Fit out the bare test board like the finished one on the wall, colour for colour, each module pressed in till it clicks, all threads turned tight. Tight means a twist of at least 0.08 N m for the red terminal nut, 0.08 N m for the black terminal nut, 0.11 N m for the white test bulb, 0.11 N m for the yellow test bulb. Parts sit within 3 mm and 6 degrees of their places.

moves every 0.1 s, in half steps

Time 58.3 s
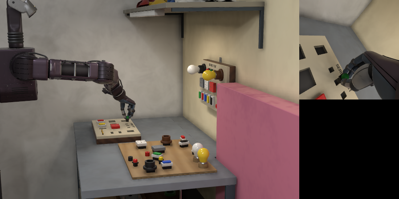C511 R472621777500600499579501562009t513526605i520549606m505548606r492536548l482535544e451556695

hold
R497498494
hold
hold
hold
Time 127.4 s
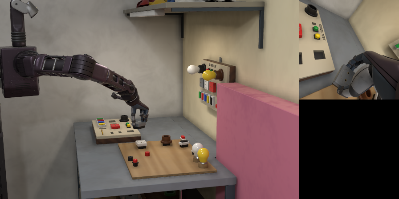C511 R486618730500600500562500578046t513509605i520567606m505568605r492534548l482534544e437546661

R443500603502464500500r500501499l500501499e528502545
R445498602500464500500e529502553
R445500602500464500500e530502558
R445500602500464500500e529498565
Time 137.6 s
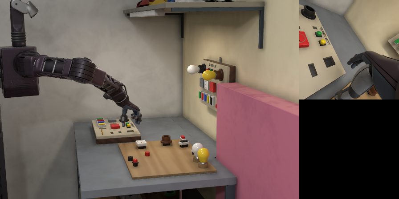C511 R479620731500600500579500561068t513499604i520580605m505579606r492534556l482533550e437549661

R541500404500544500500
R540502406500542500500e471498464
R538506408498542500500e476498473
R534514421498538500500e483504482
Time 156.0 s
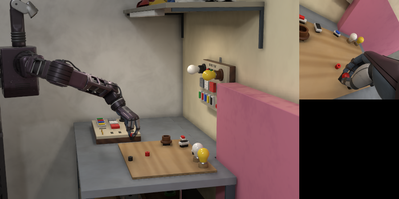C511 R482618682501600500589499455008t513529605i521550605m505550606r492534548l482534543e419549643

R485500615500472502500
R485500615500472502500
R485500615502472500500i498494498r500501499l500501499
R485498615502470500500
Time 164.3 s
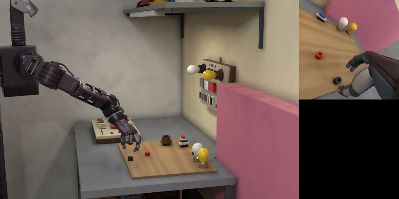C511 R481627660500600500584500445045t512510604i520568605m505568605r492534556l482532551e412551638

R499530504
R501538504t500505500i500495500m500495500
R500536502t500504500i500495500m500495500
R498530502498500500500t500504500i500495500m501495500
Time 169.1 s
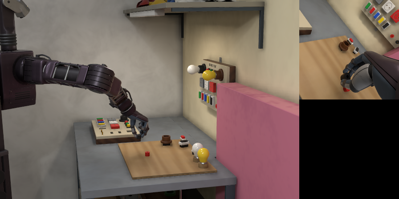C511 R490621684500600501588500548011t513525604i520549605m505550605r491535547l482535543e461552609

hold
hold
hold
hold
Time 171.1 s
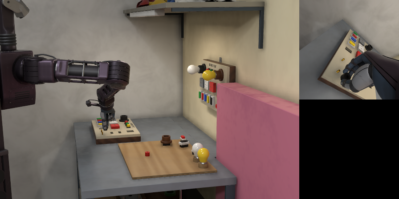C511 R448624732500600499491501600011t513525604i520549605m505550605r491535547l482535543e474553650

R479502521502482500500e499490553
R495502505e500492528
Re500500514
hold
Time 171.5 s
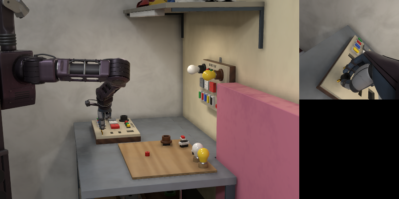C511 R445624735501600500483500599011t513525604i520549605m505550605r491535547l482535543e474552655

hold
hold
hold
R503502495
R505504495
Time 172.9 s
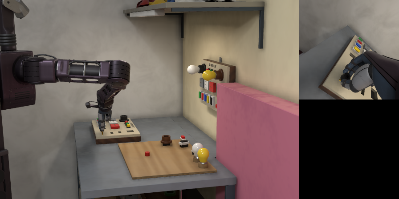C511 R445626735498600501483498599011t513525604i520549605m505550605r491535547l482535543e474553654

R502514498
R502514498
R502510498
hold
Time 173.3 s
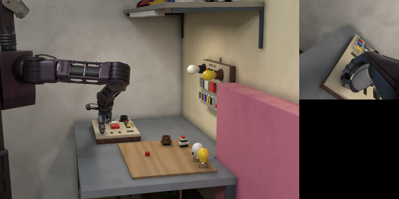C511 R445628735498600501483498599011t513525604i520549605m505550605r491535547l482535543e474555654

hold
hold
R501504496
R501508496
R504510497
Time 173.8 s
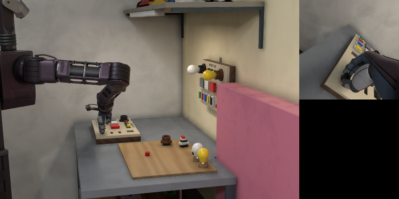C511 R445629735498600501483498599011t513525604i520549605m505550605r491535547l482535543e474555654

R502510498500502500500
R502508498500518500500
R501504496500538500500
R503504495500566500500
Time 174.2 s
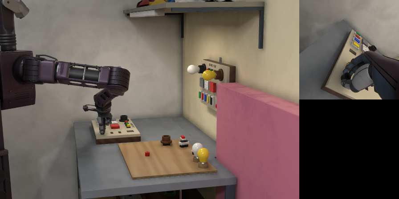C511 R445629735498600501501499600011t512526604i520548605m505550605r491535547l482535543e473559653

R504504497500590500500e487558526
R504504497500604500500m500493496r500501499
R504504497502598500500
R504502497502564500500
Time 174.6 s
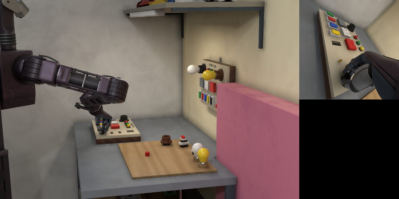C511 R445630735499600502562499578011t512526604i521548605m506550605r491536547l482535543e471570657

hold
R502502498500506498500
Rt503507499i498496499m500496499
Rr500500501
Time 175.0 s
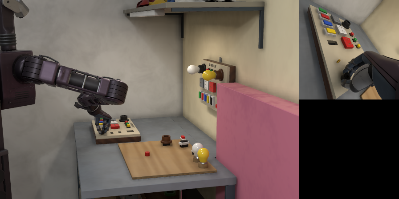C511 R445630735500600502567498575012t513525604i520548605m506550605r491536547l482535543e470572659

Rt502505499i499497499m500497499
Rt500502499i500499499m500499499r500500499e501492522
Rt499499500i501501500m500501500r500500499
Rt499497500i500503500m500503500
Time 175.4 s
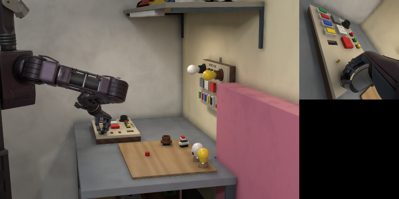C511 R445630735500600502567498575014t513524605i521550605m506551605r491536547l482535543e470571660

Rt499496500i500505500m500505500
Rt500493500i500511500m500509500r500500503l500499501
R502500498t500497500i500508500m500507500r500499503l500499504
Rr500498506
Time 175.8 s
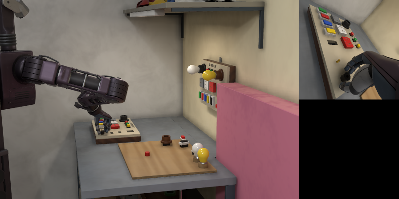C511 R445629735500600502567498575028t512518605i521559605m506559605r492535550l482534545e470571660

Rr500499503l501499505
Rr500500503
R502502498500496500500r500500502l501499503
R502502498498474500500
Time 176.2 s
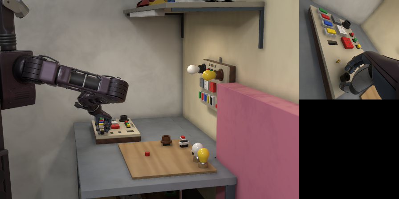C511 R445629735500600502565499576028t512519605i520560605m506560605r492534554l482532549e470571660

R501502496494446501500r500500502l500500501e509468493
R501502496490414503500
R500500498488396504500r500500501
R498500500490398503500e509436521
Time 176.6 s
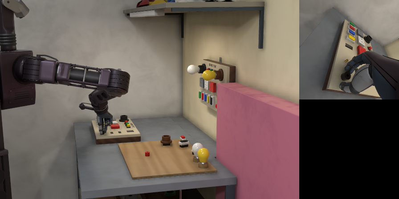C511 R445630734500600494508506599028t512519605i520560605m506560605r492534555l482533550e473562655

R498500500492408501500
R500500500492416499500
R502500500494418497500
R502500500494420497500e494492545
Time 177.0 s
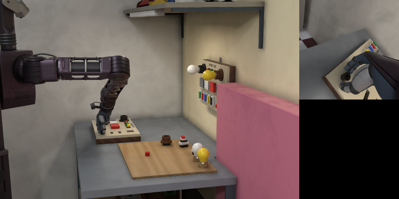C511 R445629735506599491451511586028t512519605i520560605m506560605r492534555l482533550e473550663

R499502496494416497500e494530531
R497502494493402495500
R497502494493388491500
R495500497494382489500
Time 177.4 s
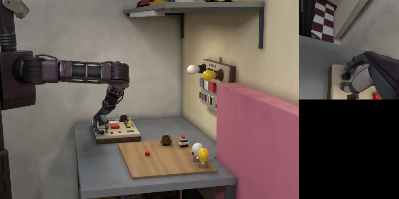C511 R445629734517598494407518533028t512519605i520560605m506560605r492534555l482533550e472556669

R495502495499382490500e478500576
R499502492501382494500e476490576
R501502492501382496500e472474578
R503502492500382498500e468460579
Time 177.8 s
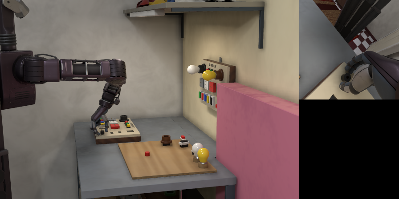C511 R444629734519598510414522453028t512519605i520560605m506560605r492534555l482533550e468554682

R505500493500382500500e466452577
R505500493500382500500
R505500495502398500500
R503502495500438500500
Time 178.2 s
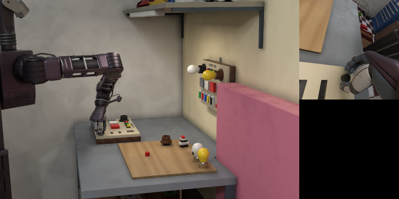C511 R445629734506598521471522407028t512519605i520560605m506560605r492534555l482533550e464548691

hold
R500502498500498500500
hold
hold
R500502498502504500500t500503500i499497500m499498500
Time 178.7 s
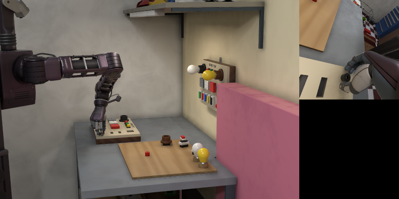C511 R445629734506598521474522406028t512519605i520560605m506560605r492534555l482533550e464548692

R498502498502508500500t500512500i499488500m499488500
R498502498502510500500m500488500
R498502498500512500500t501506499i500498499m500498499
R499502496500528500500t501511496i499498498m500500498r500500498l500500498
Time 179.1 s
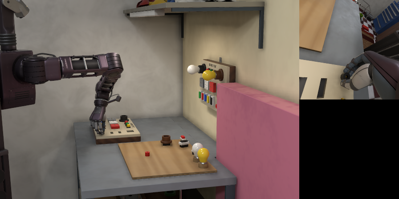C511 R444629734508597521466523409015t513525605i520552605m505552605r492534555l482533550e464549691

R498502498500548500500t502518492i499494496m499497496l501500498
R497502496500578500500t502519492m500495497r500500498
R495500497500604500500t503519493i499491497m500493498r500500498l501500498
R495500497502618500500r500500498
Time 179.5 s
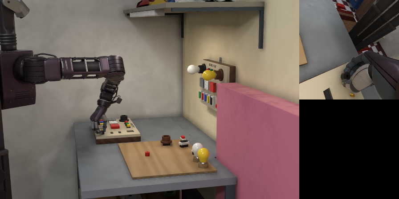C511 R444629735519597513421523444012t511527604i520551604m505551604r492534552l483533547e466551687

R496500499502620502500t504519493r500500498l500500498
R498500500500618502500t505520493r500500498l500500498
R498500500500618502500r500500498
R500502500500620500500
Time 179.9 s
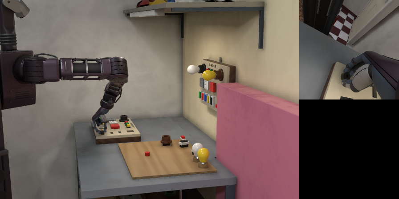C511 R444629735523597495405523522012t511526604i520551604m505551604r492534550l482533545e470552677

R500502500502618500500m500493497r500500498l500501498
R500500500502608502500
R500500500502596502500e493438519
R500500498500592502500t506520493i498493498r500501499l500501499e496460513
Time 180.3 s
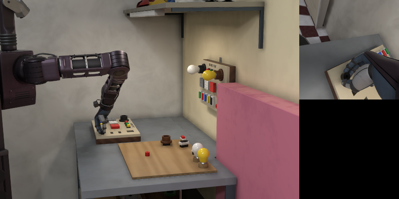C511 R445630735514597482445523580012t511527604i520551604m505551604r492534548l482534543e472545672

R500500498500590502500
R500502498500592502500
R502502498500600500500
R502502498500612500500r499501499l500501500
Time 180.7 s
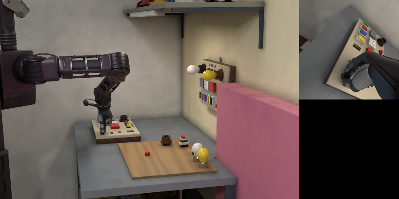C511 R445630735498597477508523597012t512527604i519551605m505551604r492535548l482534543e472547669

R502500498502618500500e496580501
R502500498502620500500e491562523
R502502498502620502500e485514556
R502502498500620500500e478458592
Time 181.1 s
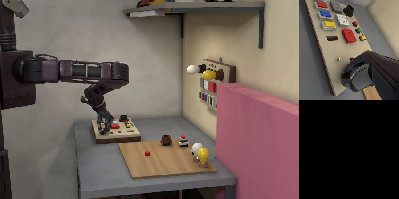C511 R445630734482597487578523559012t512527604i519552605m505551604r491536547l482535543e472556670

R499502496500620500500e468438607
R499502496500620500500
R501502496500620500500
R501502494500618500500i499491497m499492496
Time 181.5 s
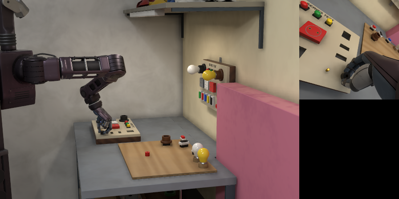C511 R445630734478597505595523481012t513527604i519552605m505551604r491536547l482535543e467550684

R501502496500586500500e447422588
R502500498500542500500
hold
hold
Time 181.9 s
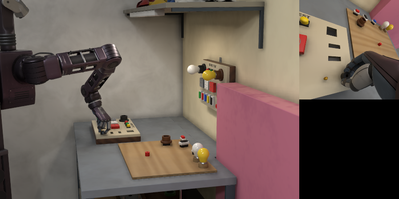C511 R445630734480597511586523454011t513527604i519552605m504550604r491536547l482535543e462540694

R504502499500496500500t503517494i499492497m500493497
R504502499500488500500t501508498i500496499m500497499
R504500499500470500500t500499500i500501500m500501500
R504500501502450500500t500498500i500503500m500503500
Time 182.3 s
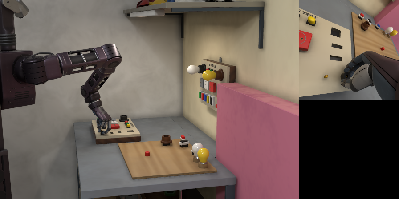C511 R445629734479597507592523467014t513525605i520553605m504551604r491536547l482535543e462540693

R502502502502424500500t500496499i500505500m500506500e498484500
R502502502500404500500t500493500i500507500m500509501r500499502l500500501e508494485
R500502500500394500500t500494500i500505500m501506501r500498505l500498504e525520458
R498502500500392500500t500497500m501503501r500500504l500499503e533544443
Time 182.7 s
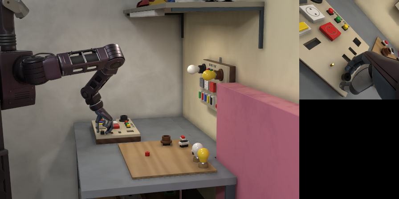C511 R445630735479597492592523532028t513519604i520559605m505559604r491534550l481534545e466540687

R498500500502390500500r500500502l501499504e532544435
R498500500502390500500r500500502l500500502e522538442
R498502500500390500500
R498500500500392500500r500500502l500500501e508504473
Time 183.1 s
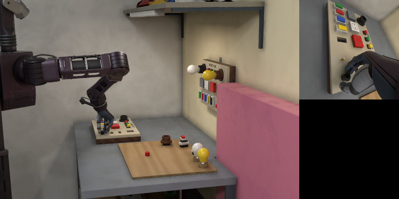C511 R445629735490597479542523588028t513519604i520560605m505559605r491534553l481534548e471547673

R496502499500390500500m500501500r500500502
R497502496500392500500l501500501e500492500
R497502496502398500500
R498502498502406500500r500500501
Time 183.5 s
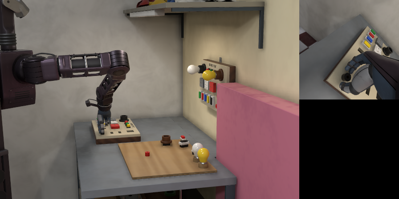C511 R444630735506597479471522593028t513519604i520560605m505560605r491534554l482534549e472545670

R498502498502410498500l500499501e496512517
R497500496500408498500
R499502492498402500500
R499500492500394500500
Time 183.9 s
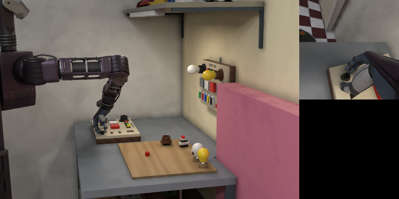C511 R444629735519597487420523556028t513519604i520560605m505560605r491534555l482533550e472549671

R497502494500390500500
R499502494500390500500
R501502494500390500500e480508557
R501502492500388500500e476496564
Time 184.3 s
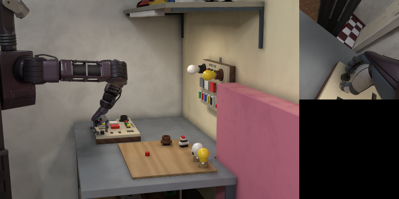C511 R444629735522597504404522483028t513519604i520560605m505560605r491534555l482533550e470555678

R501502494500390500500e473482568
R503502494500390498500e469464571
R505500495502390498500e467456571
R505500493500390500500e466460561
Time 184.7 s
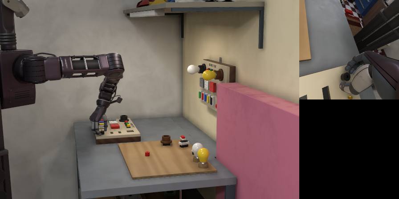C511 R444629734513597519445523420028t513519604i520560605m505560605r491534555l482533550e465549689

R503502494500402500500
R503502495500444500500
R502500498500480500500
hold
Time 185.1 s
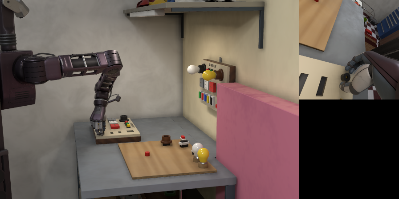C511 R445629734505597522476522405028t513519604i520560605m505560605r491534555l482533550e463546693

R500502498
hold
Rt500501500i500499500m500499500
R500502498500504500500t500511500i500489500m500489500
R500502498500508500500
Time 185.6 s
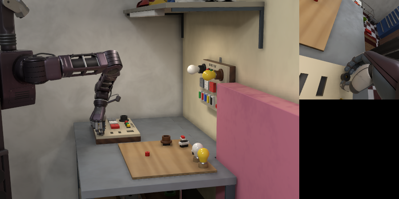C511 R444630734506597522475522406018t513524604i520554605m505554605r491534555l482533550e463546693

R500502498502508500500t500504500i500496500m500497500
R499502496502510500500t501505498i499500499m500501499
R499502496500522500500t501513496i499496498m500498498r500500498l501500498
R497502496500540500500t502519493i499492497m499493497
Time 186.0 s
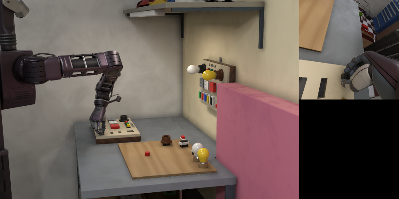C511 R444630734509597521463523410013t512526604i520552605m505551604r491534554l482533549e463547692

R497502496500570500500r500500498
R497502496500598500500t503519493i499491497m500493497r500500498l501500498
R496502499500616502500r500500498
R496502499500620502500t504519493r500500498l500500498
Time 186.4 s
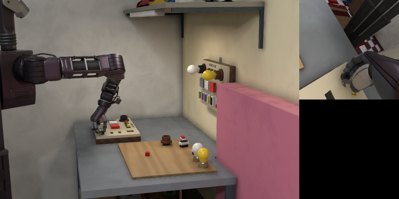C511 R444630735520597511414523454011t511527604i520551604m505551604r491534552l483533547e466549687

R498502500500620500500t505519493r500500498l500500498
R498502500500620500500i498493498r500500498
R500502500502620500500
R500502500502620502500t506520493r500501498l500501498
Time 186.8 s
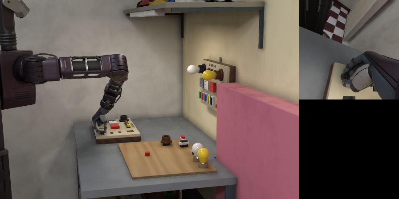C511 R445630735522597492409524534011t511527604i520551605m505551604r492534550l482533545e470549677

R500502500502610502500
R500502500502600502500
R500502498500592502500e497470506
R500502498500588502500r500501499l500501499e504510487
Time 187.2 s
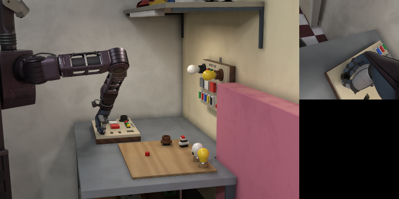C511 R445630735512597480452523585012t511527604i520551605m505551604r492535548l482534543e471543673

R500502500500588502500
R502502498502594500500
R502502498502606500500
R502502500502616500500t507519492m499492497r500501499
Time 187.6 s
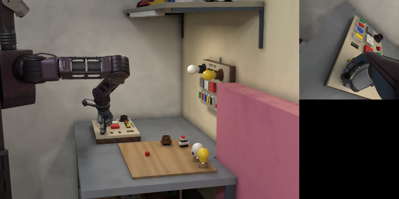C511 R445630735496597478518523596011t511527604i520551605m505551604r492536547l482535543e473549668

R502502498502620502500
R502502498502620502500e486528548
R502502498500620502500e479488580
R502502498500620500500e471450601
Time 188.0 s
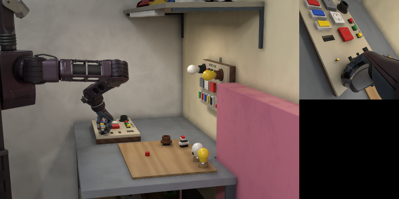C511 R445630734480597489584523550011t512527604i520552605m504550604r492536547l482535542e471554673

R500502498500620500500
R501502496500620500500
R501502496500620500500
R501502496500602500500
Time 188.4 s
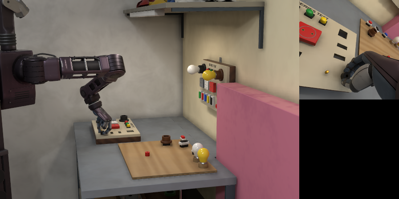C511 R445630734479597507593522471011t513527604i520552605m504550604r492536547l482535542e467550686

R502500498500560500500e455428573
R502502500500520500500t505519493i498491497
hold
hold
